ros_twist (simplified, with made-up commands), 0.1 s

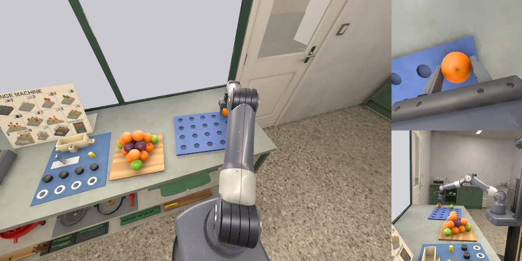R 678 -283 40, 18 -2 -98, -13 -99 0, 53. Base. Camera 17 129 704, 63 -19 -75, -29 -96 0

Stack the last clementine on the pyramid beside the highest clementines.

twist: {linear: {x: -0.010, y: 0.023, z: 0.182}, angular: {x: 0.00, y: 0.00, z: 0.00}}
gripper: {position: 0.050}
cmd_vel: {linear: {x: 0.000, y: 0.000}, angular: {z: 0.00}}
